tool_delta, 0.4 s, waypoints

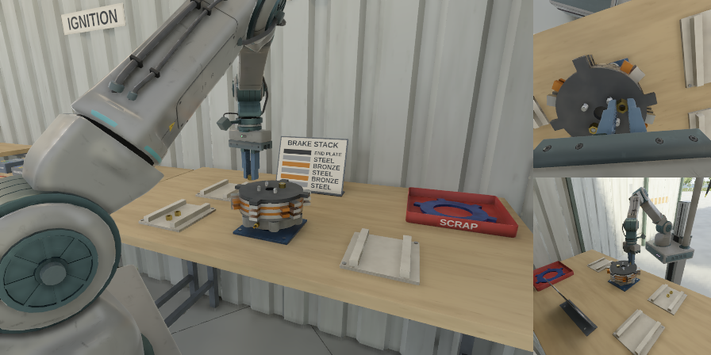R -46 211 801, 0 100 0, -80 0 59, 16. Base. Camera 370, 0 27 96, 100 2 0

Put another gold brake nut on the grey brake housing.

R497474501500500468484 B500500500
